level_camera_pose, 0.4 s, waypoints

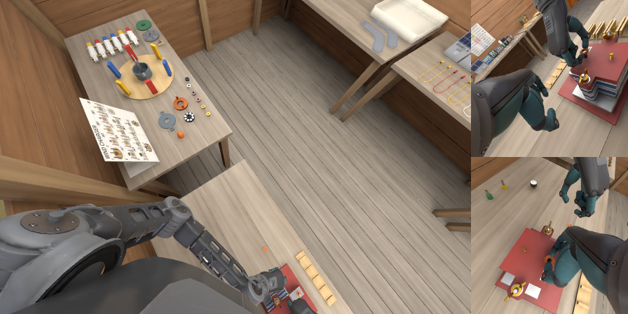R 241 857 -375, 1 91 -42, -53 36 77, 7, tips 18 30 107, 18 60 108, 6 44 68, -10 41 59. L 148 846 -238, -1 100 0, -100 -1 -6, 18, tips 17 -24 107, 17 -70 108, 6 -43 74, -10 -40 66. Base. Camera 997, 0 94 33, 100 0 0
R560714156501591458447536577007t500500500i500500500m500500500r500500500 L537712190499600500400499494018t500500500i500500500m500500500r500500500 B500500500

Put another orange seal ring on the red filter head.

R560717156501591458447536577004t500501499i500498500r500500501 Lt501500501m500500499
